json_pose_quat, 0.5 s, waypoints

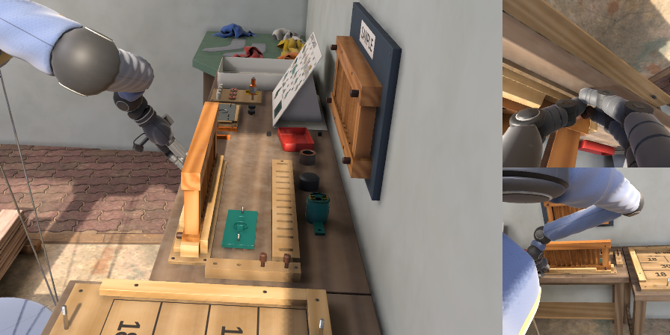R 668 67 12, 55 26 -80, -54 84 -10, 0, tips 0 -10 175, 15 -1 173, -15 15 178. Base. Camera 909 -1468 698, -3 91 -41, 100 5 4
{"arm": {"position": [0.668, 0.067, 0.012], "rotation": [0.315, -0.283, 0.905, 0.045], "gripper": 0.000, "thumb": [0.000, -0.010, 0.175], "index": [0.015, -0.001, 0.173], "middle": [-0.015, 0.015, 0.178]}, "base": [0.000, 0.000, 0.000]}

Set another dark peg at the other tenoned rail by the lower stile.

{"arm": {"position": [0.675, 0.066, 0.012], "rotation": [0.316, -0.282, 0.905, 0.045], "thumb": [0.000, -0.006, 0.173], "index": [0.015, -0.003, 0.172], "middle": [-0.015, 0.007, 0.175]}}
